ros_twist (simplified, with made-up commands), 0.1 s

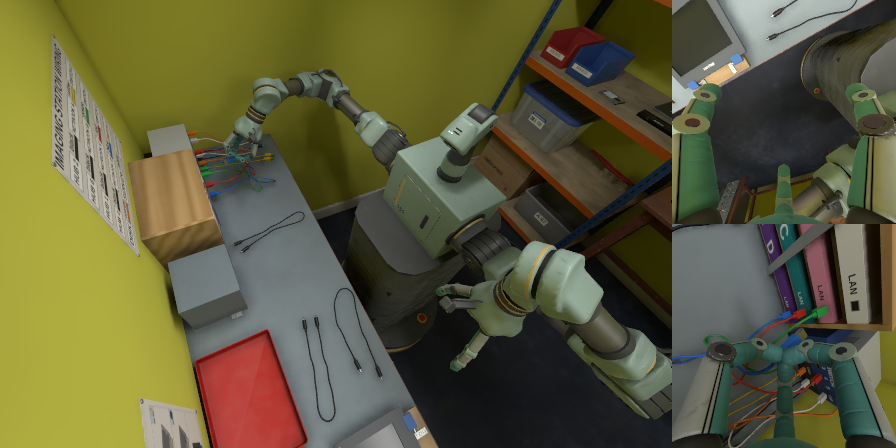R 493 -471 961, 63 12 -77, 55 -77 33, 1, tips 0 -9 132, 5 3 129, -8 6 132. L 270 334 1126, 0 0 -100, 0 -100 0, 142, tips 0 82 147, 71 -41 147, -71 -41 147. Base. Camera 630 328 1714, -34 -45 -82, -86 49 9

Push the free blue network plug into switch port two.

right_twist: {linear: {x: 0.036, y: -0.195, z: -0.091}, angular: {x: -0.04, y: -0.09, z: -0.46}}
right_gripper: {position: 0.000}
right_thumb: {thumb_x: 0.000, thumb_y: -0.028, thumb_z: 0.023}
right_index: {index_x: 0.028, index_y: 0.020, index_z: 0.032}
right_middle: {middle_x: -0.030, middle_y: 0.020, middle_z: 0.033}
left_twist: {linear: {x: 0.000, y: 0.000, z: 0.000}, angular: {x: 0.00, y: 0.00, z: 0.00}}
left_gripper: {position: 0.142}
left_thumb: {thumb_x: 0.000, thumb_y: 0.000, thumb_z: 0.000}
left_index: {index_x: 0.000, index_y: 0.000, index_z: 0.000}
left_middle: {middle_x: 0.000, middle_y: 0.000, middle_z: 0.000}
cmd_vel: {linear: {x: 0.000, y: 0.000}, angular: {z: 0.00}}
